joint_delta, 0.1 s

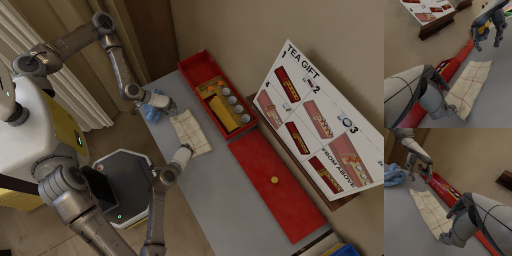R joints 15 73 -60 132 -7 -33 71, 477 -222 83, 24 19 -95, 83 48 30, 24, tips 14 23 134, 16 79 136, 7 48 80, -11 44 72. L joints 65 46 -107 124 -12 -57 100, 515 2 82, 26 -17 -95, -76 57 -31, 24, tips 14 -23 134, 16 -79 135, 7 -47 81, -11 -44 71. Torso joints 759. Base. Camera 402 -562 1169, 14 37 -92, 88 -48 -6

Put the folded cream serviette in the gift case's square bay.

R589539434492601562448499t500500500i500500500m500500500r500500500 L552510489472561618459501t501500500i500500500m500500499r500500500
